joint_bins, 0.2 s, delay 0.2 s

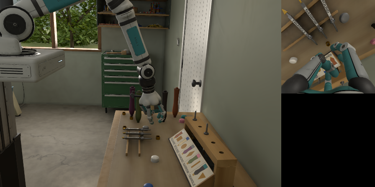R joints -23 55 101 9 12 11, 574 230 971, 17 11 -98, 98 6 18, 54, tips 0 28 100, 23 -7 147, 23 31 146, -23 31 146, -23 -8 147. Torso joints 938. Base. Camera 494 -889 1418, 1 96 -27, 100 -1 3

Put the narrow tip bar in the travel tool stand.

125 139 113 131 160 134 87 128 128 128 128 128 128 128 128 128 128 128 128 128 128 128 128 128 128 128
